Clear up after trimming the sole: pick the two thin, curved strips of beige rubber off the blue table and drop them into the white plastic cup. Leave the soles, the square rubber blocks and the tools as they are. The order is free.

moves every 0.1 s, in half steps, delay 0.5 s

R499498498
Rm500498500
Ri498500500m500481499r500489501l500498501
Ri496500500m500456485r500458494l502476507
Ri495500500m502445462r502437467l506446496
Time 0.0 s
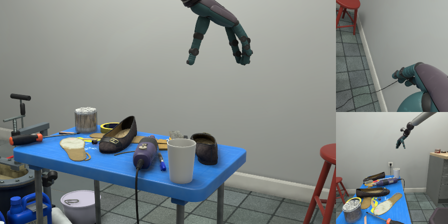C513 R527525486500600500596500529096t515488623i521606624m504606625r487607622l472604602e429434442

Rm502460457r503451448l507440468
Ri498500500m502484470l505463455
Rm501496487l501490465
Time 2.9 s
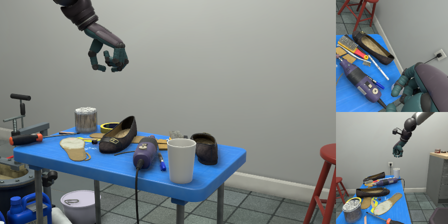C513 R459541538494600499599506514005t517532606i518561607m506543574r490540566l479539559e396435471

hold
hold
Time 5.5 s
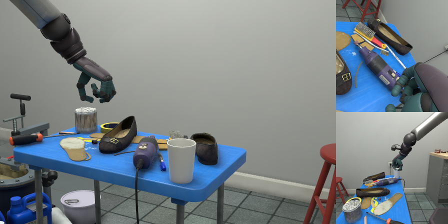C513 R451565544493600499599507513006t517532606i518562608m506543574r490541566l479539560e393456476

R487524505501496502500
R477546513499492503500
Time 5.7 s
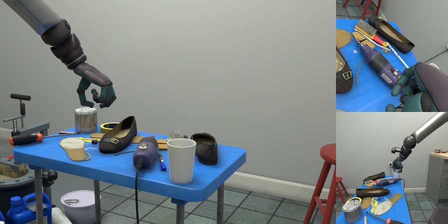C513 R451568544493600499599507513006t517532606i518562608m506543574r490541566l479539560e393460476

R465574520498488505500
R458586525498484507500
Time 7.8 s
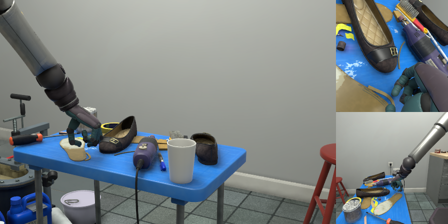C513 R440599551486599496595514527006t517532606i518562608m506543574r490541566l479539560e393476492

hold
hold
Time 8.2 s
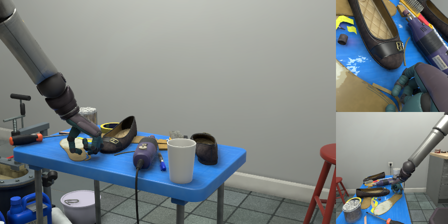C513 R440605551486599496595514527006t517532606i518562608m506543574r490541566l479539560e392480495

R501500497i499502502
R507500497
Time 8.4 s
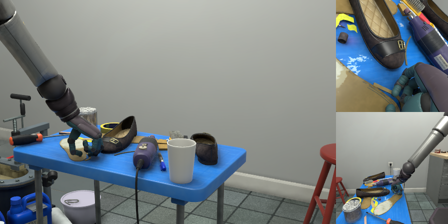C513 R440606551487599496595514527006t517532606i518561607m506543574r490541566l479539560e392481496

R512500497
R518500497
R520500496
R522500496i499503502
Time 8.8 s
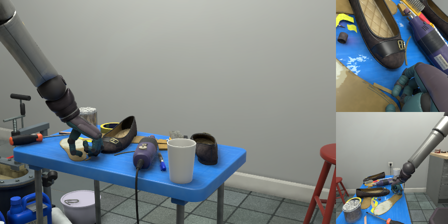C513 R440606551487599496595514527005t517532606i518561607m506543574r490541566l478539560e392482496

R520500496
R514502497
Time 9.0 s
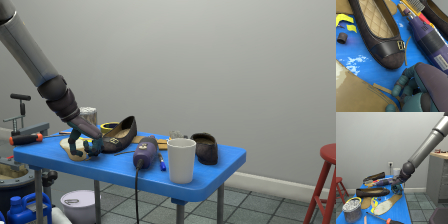C513 R441606551487599496595514527005t517532606i518561607m506543574r490541566l479539560e392482496

hold
hold
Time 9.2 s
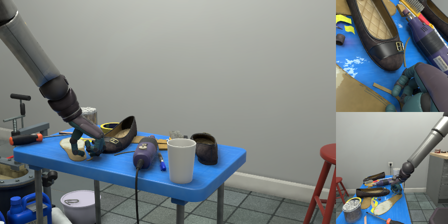C513 R442606551487599496595514528006t517532606i518561607m506543574r490541566l479539560e393482496

hold
R501492497500500500500
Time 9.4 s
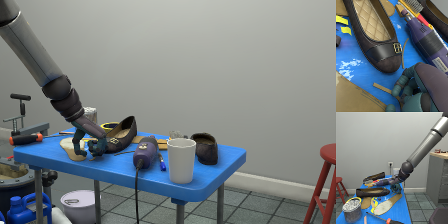C513 R443606551487599496595514527006t517532606i518561608m506543574r490541566l479539560e394482496

R503484497501500497500i499503502
R508478499503500490500
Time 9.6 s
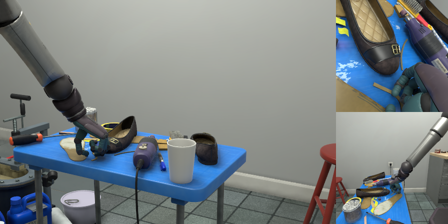C513 R445606551487599496595514527006t517532606i518562608m506543574r490541566l479539560e396482496

R513480501505500481500i500500499
R514490503507500474500i500498498
R516504502509500473500
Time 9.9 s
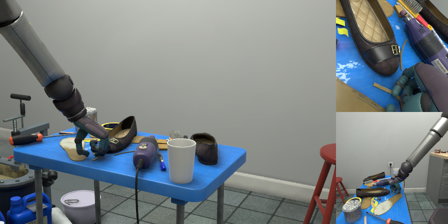C513 R445606551487599496595514528006t517532606i518562608m506543574r490541566l479539560e396482496

R512514502507500480500
R507520502i500499500
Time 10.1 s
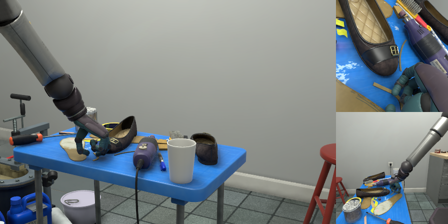C513 R446605551487599496595513527007t517532606i517564609m506543574r490541566l479539560e396482495

R502518499
R500516500
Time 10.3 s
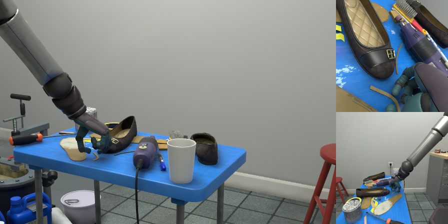C513 R447603551493600498596508528007t517532606i517564609m506543574r490541566l479539560e393481496

hold
hold
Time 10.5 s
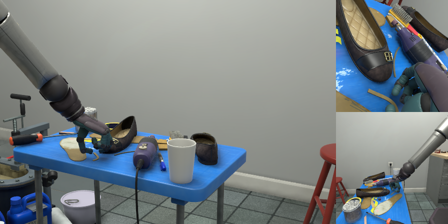C513 R448603552499600499596502528007t517532606i518563608m506543574r490541566l479539560e386484498

R499502498
hold
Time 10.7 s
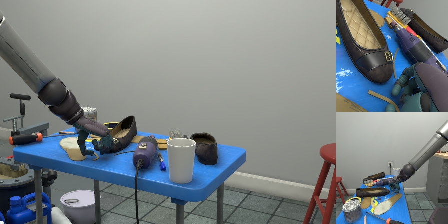C513 R449605552503600501596497528006t517532606i518562608m506543574r490541566l479539560e381487499

hold
Rt500504500i500495500
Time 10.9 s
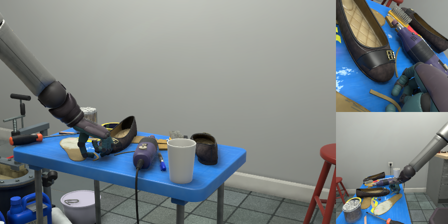C513 R449606552503600501596497528006t517532606i518562608m506543574r490541566l479539560e380489500

hold
Ri500495500
R499502498t500502500i500495500
hold
Rt500497500i500496500
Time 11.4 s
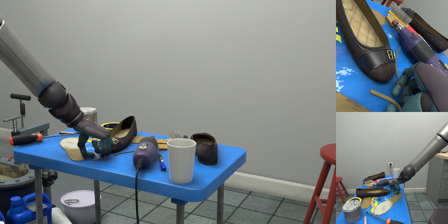C513 R449607552503600502596496528006t517532606i518562608m506543574r490541566l479539560e380489501

Ri500496500
Ri500496500
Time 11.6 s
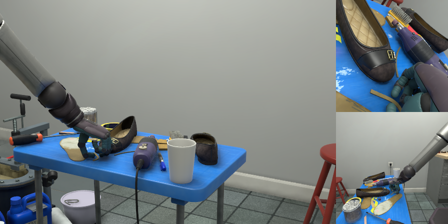C513 R449607552503600502596496528002t517535606i518559608m506543574r490541566l479539560e380489501

Ri500496500
Rt500499501i500496500
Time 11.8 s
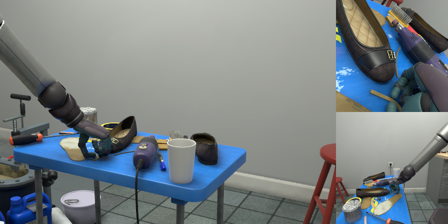C513 R449607552503600502596496528000t517536606i519556608m506543574r490541566l479539560e380489501

Ri500500501
Rt501503499i501498499m500500499r500500499l500500499
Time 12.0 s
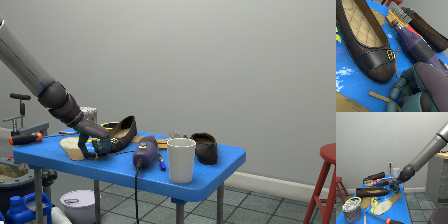C513 R449607552503600502596496528000t517535606i519554607m506543574r490541566l479539560e380489501

Rt501505498i501497497m500500497r500500497l501500497
hold
Ri500496498m500500497r500500497l501501497
Rm500500497r500500497l500500498
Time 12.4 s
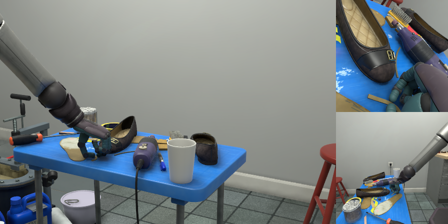C513 R449607552504600502596496527000t517533606i519551608m506543574r490541566l479539560e380489501

Rt500503499m500500497l500500498
Ri501496498m500500497r500500497l500500498
Rm500500497l500501498
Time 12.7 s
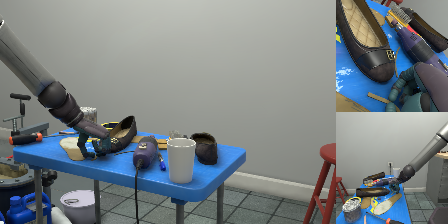C513 R449607552503600502596496527000t518534606i520551608m506543573r490540565l479539558e380489501

Rm500500497l500501498
Rt500504499m500501498r499501498
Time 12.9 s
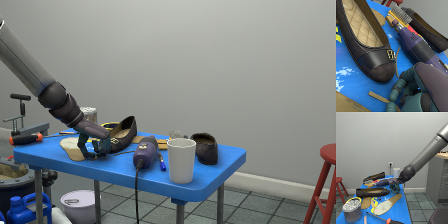C513 R449607552503600502596496528000t518535605i520551607m506543571r490540563l479539557e380489501

R499498498m500501498l500501499
R499496498r500501499
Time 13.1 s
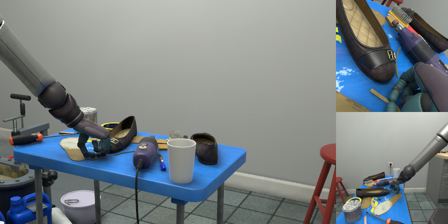C513 R449607552503600502596496528000t518535606i519550607m507543569r490540561l479539555e380489501

R499490498i500496498r500501499
R499484498
